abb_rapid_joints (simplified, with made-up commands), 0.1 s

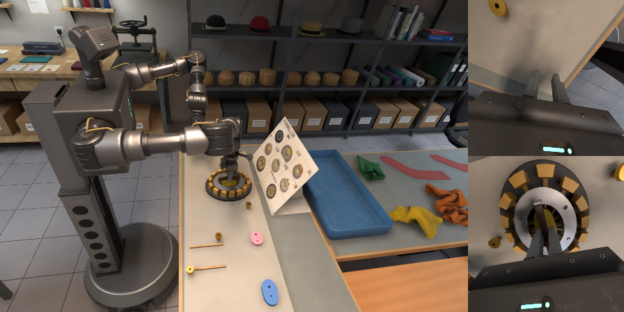R joints 96 8 -112 84 -69 8 -11, 547 -83 72, 0 0 -100, -3 -100 0, 12. L joints 103 14 -118 120 -62 -1 -66, 420 120 85, 0 0 -100, -98 -20 0, 24. Torso joints 746. Base. Camera 328 -964 904, 20 77 -61, 98 -20 7
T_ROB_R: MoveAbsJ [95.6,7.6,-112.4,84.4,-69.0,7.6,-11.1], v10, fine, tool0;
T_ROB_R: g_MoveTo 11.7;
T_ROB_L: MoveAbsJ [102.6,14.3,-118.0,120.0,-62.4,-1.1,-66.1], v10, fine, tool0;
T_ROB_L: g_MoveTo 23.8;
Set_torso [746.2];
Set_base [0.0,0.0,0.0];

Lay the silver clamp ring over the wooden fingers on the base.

T_ROB_R: MoveAbsJ [95.1,7.5,-112.6,84.4,-68.8,7.2,-11.1], v40, fine, tool0;
T_ROB_R: g_MoveTo 6.9;
T_ROB_L: MoveAbsJ [102.6,14.3,-118.0,120.1,-62.5,-1.2,-66.0], v10, fine, tool0;
Set_base [0.2,0.0,0.0];
